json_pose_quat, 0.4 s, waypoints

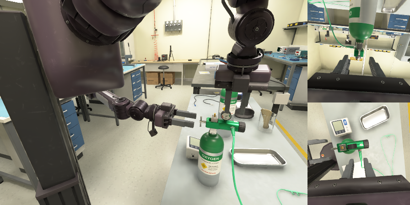R 377 -285 330, 17 11 -98, 59 -81 1, 26. L 335 -163 254, 64 -77 -5, 77 64 0, 56. Base. Camera 3 -514 513, 43 82 -37, 88 -48 -5
{"right": {"position": [0.377, -0.285, 0.330], "rotation": [0.026, -0.946, -0.309, -0.097], "gripper": 0.026}, "left": {"position": [0.335, -0.163, 0.254], "rotation": [0.622, 0.307, 0.658, -0.294], "gripper": 0.056}, "base": [0.000, 0.000, 0.000]}

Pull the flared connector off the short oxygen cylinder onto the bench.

{"right": {"position": [0.376, -0.295, 0.321], "rotation": [0.028, -0.935, -0.341, -0.097]}, "left": {"position": [0.334, -0.165, 0.254], "rotation": [0.626, 0.307, 0.655, -0.292]}}
